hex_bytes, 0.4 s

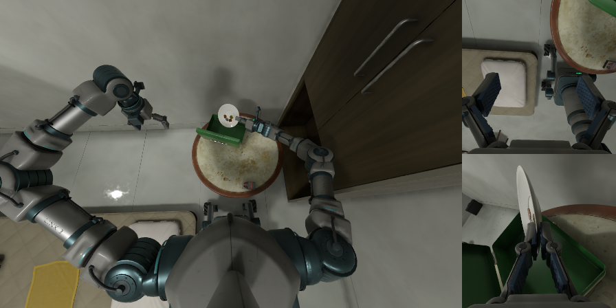R 46 824 554, -74 34 59, 66 56 51, 3. L -301 524 311, 0 100 0, 100 0 6, 96. Camera 1460, 0 93 36, 100 0 0

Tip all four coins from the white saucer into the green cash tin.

81271280981574A453FFF800801800800800800000
